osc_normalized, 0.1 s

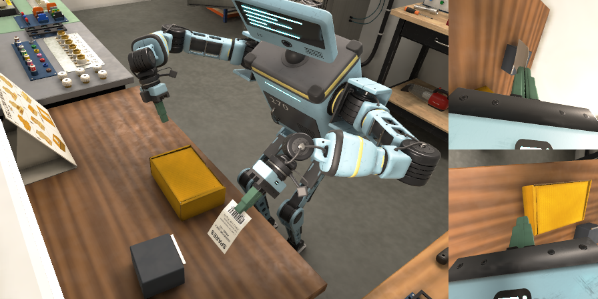R 556 -200 965, -7 42 -90, 4 91 42, 0. L 664 295 1010, 79 -8 -61, 61 -6 79, 0. Base. Camera 1121 692 1688, -54 -56 -63, -75 66 5

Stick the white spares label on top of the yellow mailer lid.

[0.000, 0.000, 0.000, 0.000, 0.000, 0.000, 1.00, 0.000, 0.000, 0.000, 0.000, 0.000, 0.000, 0.96, -0.051, -0.030, 0.029]
